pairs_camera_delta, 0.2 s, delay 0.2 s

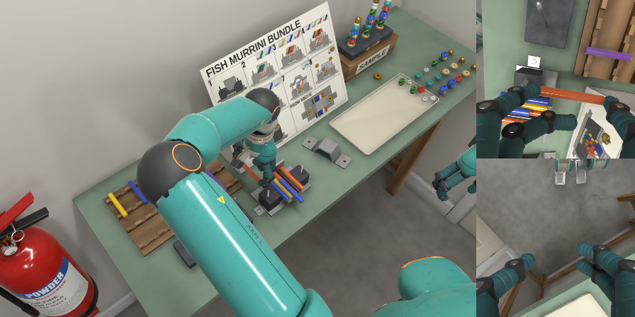R 472 67 886, 0 57 82, -99 9 -6, 50, tips 0 -34 146, 12 33 147, -12 33 147. L 44 32 991, 0 57 82, -72 -57 39, 55, tips 0 67 146, 12 -25 147, -12 15 123. Base. Camera 933, 0 -57 -82

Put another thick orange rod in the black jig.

R: position x=+0 y=+0 z=+0 rotation rx=+0.0 ry=+0.0 rz=+0.0 grip=+1 thumb thumb_x=+0 thumb_y=+0 thumb_z=+0 index index_x=+0 index_y=+0 index_z=+0 middle middle_x=+0 middle_y=+0 middle_z=+0 | L: position x=+87 y=+15 z=-20 rotation rx=+0.1 ry=-0.3 rz=+0.3 grip=-15 thumb thumb_x=+0 thumb_y=-6 thumb_z=+1 index index_x=+0 index_y=+9 index_z=-2 middle middle_x=+0 middle_y=+0 middle_z=+0
